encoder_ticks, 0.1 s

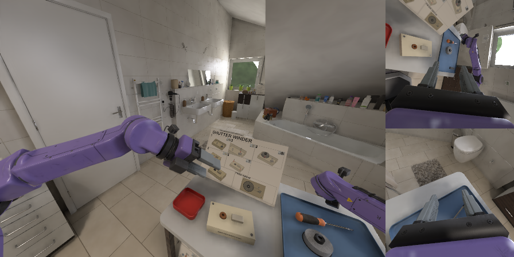R joints 100 56 76 83 18 96 40, 653 -482 110, 42 -62 -66, -66 -71 25, 58. L joints 133 57 81 117 114 58 43, 444 44 343, 31 -75 -58, -18 -65 74, 50. Torso joints 686. Base. Camera 141 21 589, 90 21 -38, 23 -97 0
3185,2690,2911,2995,2257,3145,2500,58,3557,2696,2971,3377,3344,2704,2536,50,686,0,0,2048

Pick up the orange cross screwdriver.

3163,2602,2959,2866,2357,3311,2667,54,3533,2614,2953,3344,3383,2674,2707,50,686,0,0,2048
